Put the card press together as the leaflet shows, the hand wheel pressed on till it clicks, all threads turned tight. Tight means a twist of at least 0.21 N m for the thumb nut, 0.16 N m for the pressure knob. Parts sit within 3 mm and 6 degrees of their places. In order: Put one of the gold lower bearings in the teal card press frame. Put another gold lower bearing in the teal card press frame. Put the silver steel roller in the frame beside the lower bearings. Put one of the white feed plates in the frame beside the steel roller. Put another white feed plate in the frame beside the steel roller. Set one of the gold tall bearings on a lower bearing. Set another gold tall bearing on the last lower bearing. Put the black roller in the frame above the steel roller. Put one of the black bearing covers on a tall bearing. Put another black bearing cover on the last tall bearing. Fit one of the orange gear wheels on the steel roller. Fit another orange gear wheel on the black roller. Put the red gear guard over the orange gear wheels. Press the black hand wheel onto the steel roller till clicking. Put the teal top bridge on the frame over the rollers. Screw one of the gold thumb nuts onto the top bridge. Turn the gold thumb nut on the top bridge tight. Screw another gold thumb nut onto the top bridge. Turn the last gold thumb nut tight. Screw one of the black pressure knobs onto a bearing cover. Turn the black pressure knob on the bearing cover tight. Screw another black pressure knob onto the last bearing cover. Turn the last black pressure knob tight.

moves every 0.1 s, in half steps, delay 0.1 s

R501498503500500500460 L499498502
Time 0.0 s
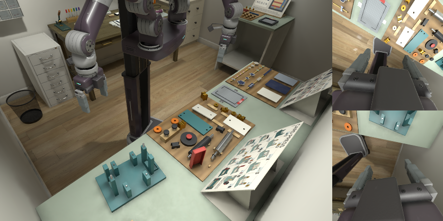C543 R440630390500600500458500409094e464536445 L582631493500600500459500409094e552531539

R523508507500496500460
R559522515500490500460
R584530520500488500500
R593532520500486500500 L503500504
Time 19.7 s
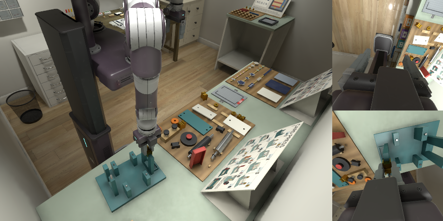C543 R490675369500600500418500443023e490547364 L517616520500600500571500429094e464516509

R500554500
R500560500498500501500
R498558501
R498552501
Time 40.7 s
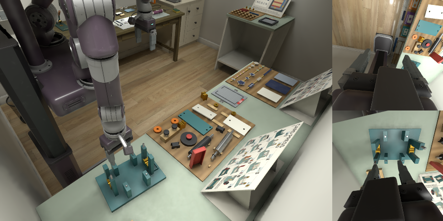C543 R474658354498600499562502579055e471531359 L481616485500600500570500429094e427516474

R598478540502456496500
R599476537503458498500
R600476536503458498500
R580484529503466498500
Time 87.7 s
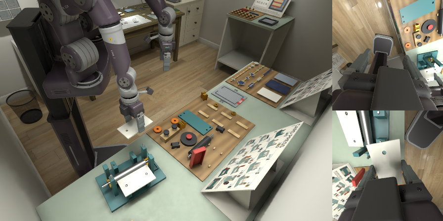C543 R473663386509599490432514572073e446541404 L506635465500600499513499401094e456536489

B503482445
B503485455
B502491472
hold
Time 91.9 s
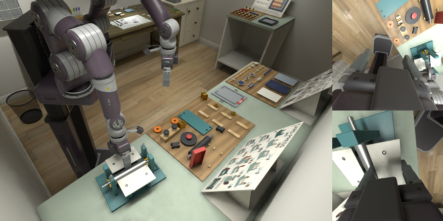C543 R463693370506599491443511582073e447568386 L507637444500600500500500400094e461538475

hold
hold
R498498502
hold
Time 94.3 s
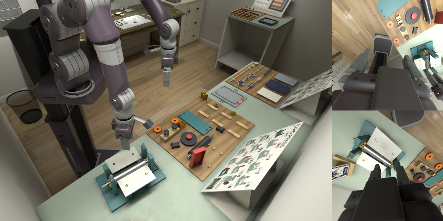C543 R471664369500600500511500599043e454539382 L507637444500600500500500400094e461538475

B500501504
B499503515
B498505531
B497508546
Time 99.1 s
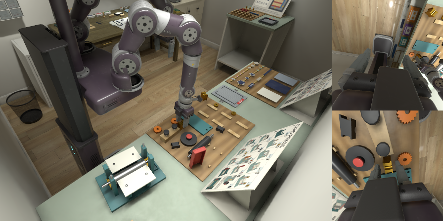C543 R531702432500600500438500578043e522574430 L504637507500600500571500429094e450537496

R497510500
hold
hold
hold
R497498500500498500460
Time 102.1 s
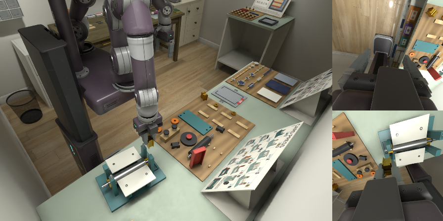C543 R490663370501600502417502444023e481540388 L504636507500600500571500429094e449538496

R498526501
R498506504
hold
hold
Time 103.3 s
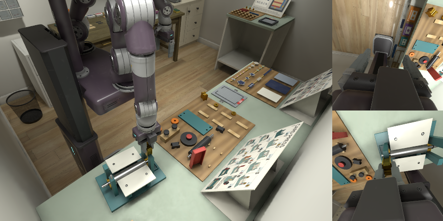C543 R489671369500600501418501443023e483545383 L504636507500600500571500429094e449538496

hold
hold
hold
hold
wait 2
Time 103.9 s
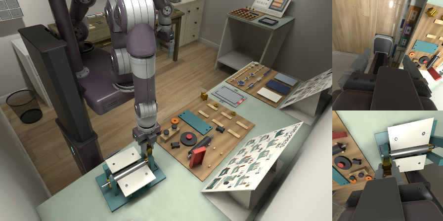C543 R489672369500600501418500443023e483546383 L504636507500600500571500429094e449538496

hold
R500520503
R500542503
R498548501
R498544501499500498500
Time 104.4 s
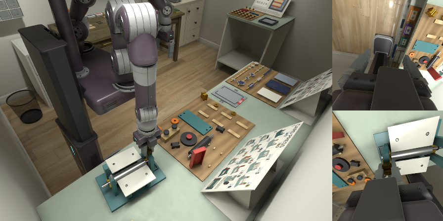C543 R489680369500600501418500443023e485553379 L504636507500600500571500429094e449538496

R498534501
R498524501
R498520501
R500516500
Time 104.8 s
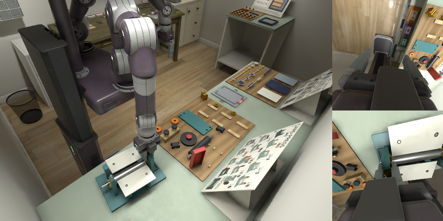C543 R489687369501600500418500443023e484560379 L504636507500600500571500429094e449538496

R500508500
hold
hold
R498496501
hold
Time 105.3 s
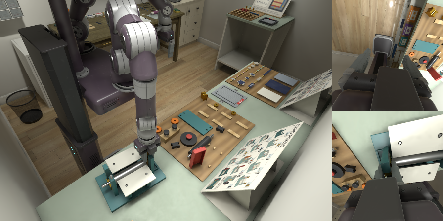C543 R489688369500600500418500443023e484561379 L504636507500600500571500429094e449538496

hold
R498498501
R498500501500500500510
hold
hold
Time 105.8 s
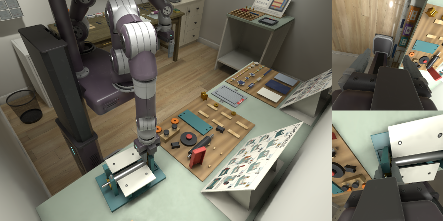C543 R489688369501600500418500443033e484561379 L504636507500600500571500429094e449538496

hold
R498494501
R498462501
R498420501
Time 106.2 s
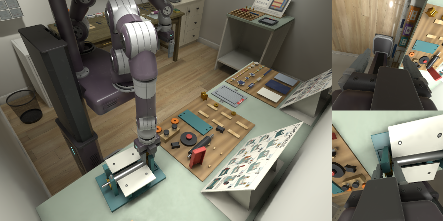C543 R489682369501600500418500443033e484558380 L504636507500600500571500429094e449538496

R500400507e495404521 Le500502500
R504396516e490406541 Le500504500
R522426541501502502500
R539462568
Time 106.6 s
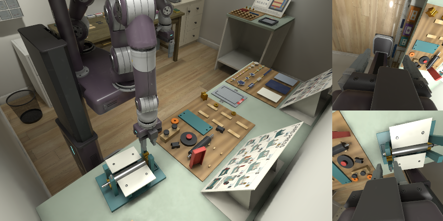C543 R492665373501600499417500444033e483539389 L504636507500600500571500429094e449538496

R532486555503502500500e516488543
R514496522e499500526
R503498508502500499510e488506521 Le501498502
R518504532502502499500e508506524
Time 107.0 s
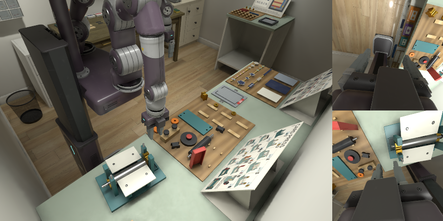C543 R497663380500600500417500444043e484538396 L504636507500600500571500429094e449539496

R540514570e538508529
R554518589500504500500e552510539
R559518593e557514548
R559518593502504499500
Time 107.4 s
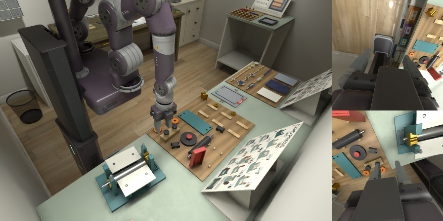C543 R508667398500600500415500447043e496541404 L504636507500600500571500429094e449539496

R556516592502504499500
R555516594502504499500e537520569 Le500498500
R556514592500504497500e518524573
R559512593500504497500e515524568 Le500498500
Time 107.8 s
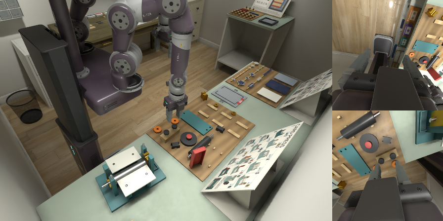C543 R522672420500600499414500450043e508545418 L504636507500600500571500429094e449538496

R559514596502504499500e525526566
R559516596502504499500e527528562 Le503498500
R558518594e529530561
R555518591503504498500e531530557
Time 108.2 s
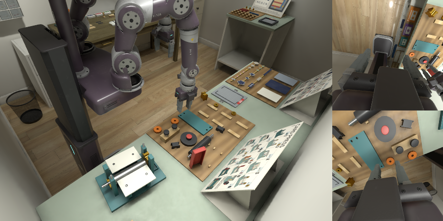C543 R534676438500600499412499452043e513551433 L504637507500600500571500429094e449538496

R556518592
R555518594503504498500
R554516592502504499500
R555516591503504500500
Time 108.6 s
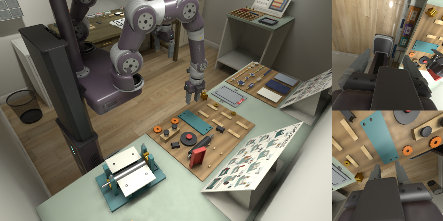C543 R547680458500600499411499455043e519559445 L504637507500600500571500429094e449538496

R558518591503504500500
R558518591503504498500
R556518592502504496500
R556518592502504499500
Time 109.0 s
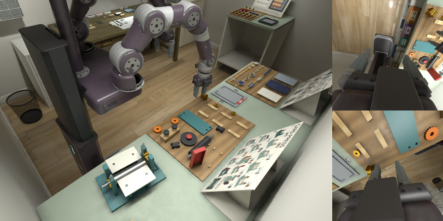C543 R561685480500600499409499458043e524571456 L504637507500600500571500429094e449538496

R554518589502504499500
R548516581
R541512567503502498500
R524506540
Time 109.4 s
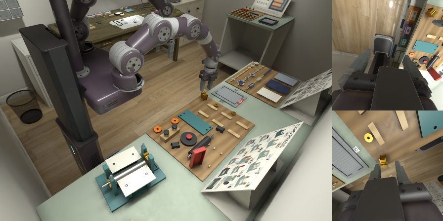C543 R571688495499600500409499460043e528586464 L504637508500600500571500429094e449538496

hold
hold
R497498500
R498502501
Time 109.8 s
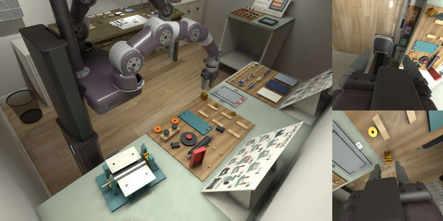C543 R572689497500600501408500460043e528587464 L504636507500600500571500429094e449538496

R499524498499504498500
R497552495499506498500
R495556496500504500500
R496546498
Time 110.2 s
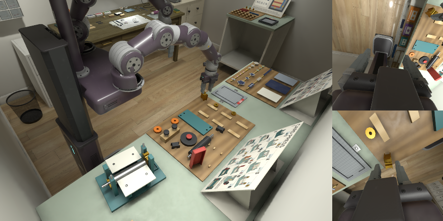C543 R572699496500600500407500463043e529595465 L504637507500600500571500429094e449538496

R499534498
R497524500
R497512500
R497504500
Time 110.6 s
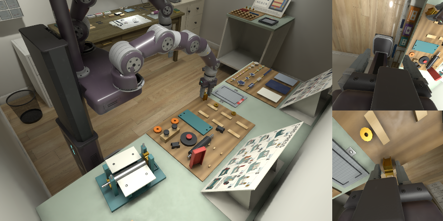C543 R572704496500600500407500463043e529601465 L504637507500600500571500429094e449538496

hold
hold
R497496500500500500460
R497496500500500500460
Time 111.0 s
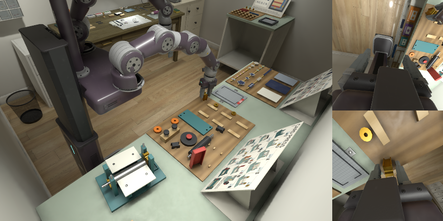C543 R572704496500600500407500463043e529601465 L504637507500600500571500429094e449538496

R497498500500500500460
R497498500500500500490
R497498500500500500490
R497498500500500500490
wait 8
R487464485
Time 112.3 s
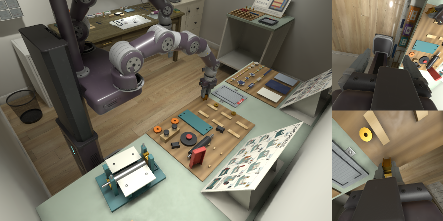C543 R572704496500600500407500463023e529601465 L504637507500600500571500429094e449538496

R471432467501498502500
R455434444502498506500
R438456424503496510500
R431466414504496512500
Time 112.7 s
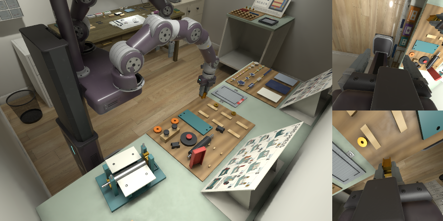C543 R561692482496600503408497460023e527581459 L504636507500600500571500429094e449538496

R432470416504496512500
R432470416503494510500
R431470414501494512500
R431470414501496512500
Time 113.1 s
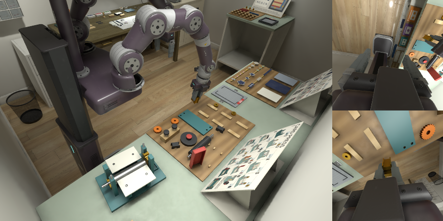C543 R548687466489599505410492457023e525568448 L504637507500600500571500429094e449538496

R431470414503496510500
R431470414502494506500
R433470413500494503500
R434470415498496501500
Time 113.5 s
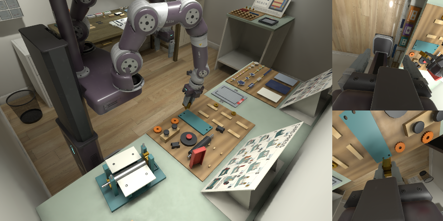C543 R533680444485599506412489454023e520558436 L504637507500600500571500429094e449538496

R433470413498496501500
R433470413500494503500
R434472415500494503500
R434472415500496500500
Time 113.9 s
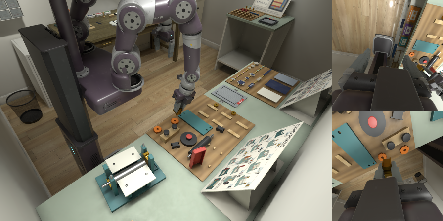C543 R520675428484599506414489451023e512550423 L504637507500600500571500429094e449538496

R433470413499496498500
R434470412496494498500e448470444
R434472412495494496500e453472445 Le498502501
R434472415494496495500e453472445
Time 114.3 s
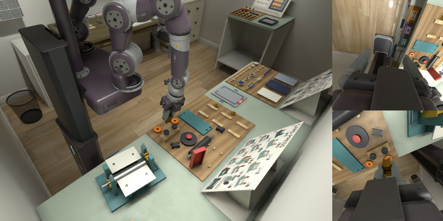C543 R507669408487599506415492448023e501543409 L504637507500600500571500429094e449538496

R435472413494496492500e436474452
R437472415494494492500
R437470415494494492500
R439468416495496494500
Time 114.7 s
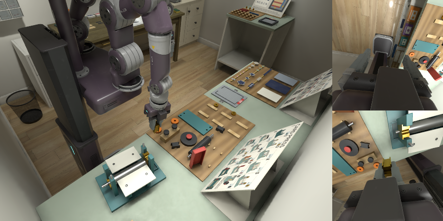C543 R491662387496600503417498445023e487537397 L504636507500600500571500429094e450538496

R441470417495496494500
R449474429495496494500
R458476442497496495500
R474484467498498497500
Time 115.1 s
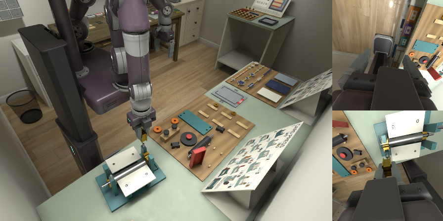C543 R482658372501600501418501443023e476533390 L504636507500600500571500429094e450538496

R490494490
hold
hold
hold
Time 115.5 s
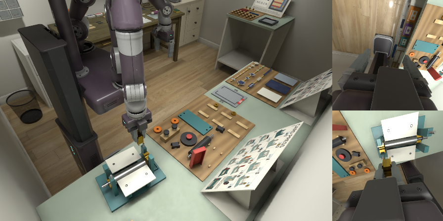C543 R481658372501600500418501443023e475532390 L504636507500600500571500429094e450538496

hold
B496500500
B485500500
B470500499
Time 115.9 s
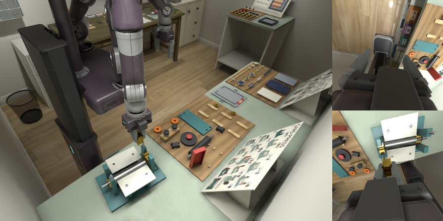C543 R480658371500600500418500443023e473532388 L503637506500600500571500429094e447538494

B457499499
B449499499
R491498494 B446499498
B449499498
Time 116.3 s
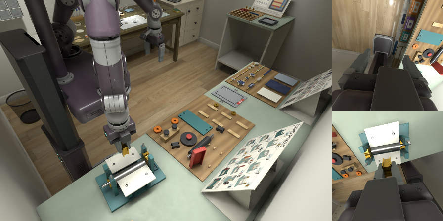C543 R463658353501600501418501443023e458533372 L487636489501600500570500429094e432537479

B457500499
B470500500
B485500500
hold
